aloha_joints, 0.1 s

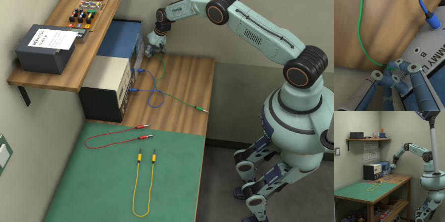R joints 47 63 57 26 39 -48, 514 -509 39, 34 -9 -94, 90 -25 35, 18, tips 0 29 102, 10 0 143, -12 1 143. Torso joints 278. Base. Camera 537 906 1211, -4 -66 -75, -100 9 -2
[0.813, 1.102, 1.001, 0.449, 0.678, -0.837, 0.13, 0.000, 0.029, 0.102, 0.010, 0.000, 0.143, -0.012, 0.001, 0.143, 0.278, 0.000, 0.000, 0.000]

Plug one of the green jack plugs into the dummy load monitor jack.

[0.810, 1.115, 0.974, 0.440, 0.689, -0.824, 0.02, 0.000, 0.029, 0.102, -0.008, -0.002, 0.132, 0.006, -0.002, 0.134, 0.278, 0.000, 0.000, 0.000]
